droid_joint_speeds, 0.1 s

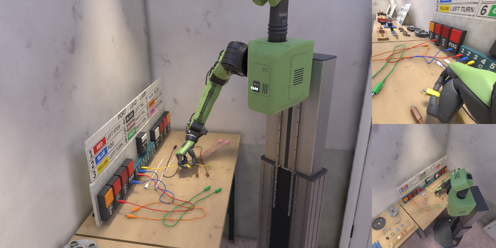R joints -57 50 81 25 73, 143 -411 38, 11 41 -90, 98 -18 3, 2, tips 18 33 106, 19 57 108, 7 43 66, -10 41 58. Torso joints 882. Base. Camera 1028 719 877, -57 -73 -39, -77 63 -4

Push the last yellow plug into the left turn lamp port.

[0.02, 0.21, 0.31, -0.15, 0.38, 1.00, 0.017, 0.018, -0.008, 0.000, 0.000, 0.000, 0.000, 0.010, -0.008, 0.000, 0.010, -0.005, 0.000, 0.000, 0.000, 0.00]
